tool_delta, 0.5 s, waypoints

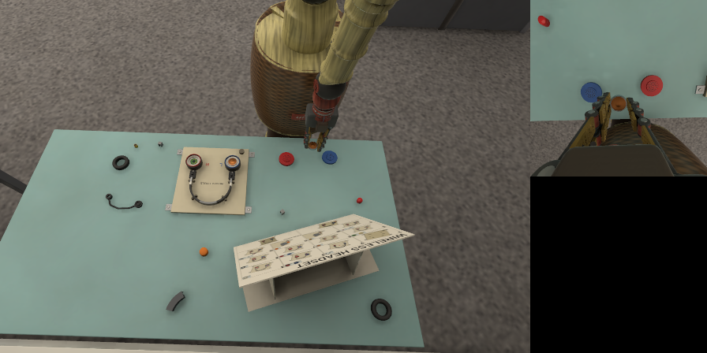R 187 799 554, 2 100 0, -100 2 2, 32. Base. Camera 887, 2 88 47, 100 -2 0

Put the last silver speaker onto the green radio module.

R526701497498500500491 B500500500
